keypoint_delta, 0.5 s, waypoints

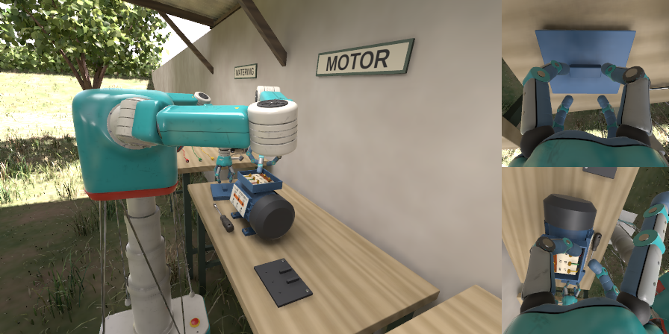R 53 239 741, 0 100 0, -99 0 17, 19, tips 0 -16 112, 95 0 110, 0 16 112, -96 0 108. L -115 448 1132, 1 100 0, 86 -1 -50, 64, tips 0 38 123, 38 0 123, 0 -39 123, -38 0 123. Base. Camera 1291, 2 32 95, 100 -5 0

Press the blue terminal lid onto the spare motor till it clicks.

R496483369502499523498499477t500500500i502500499r500500500 L500519500500500501500500501t500500500i501500500m500500500r499500500 B500500500
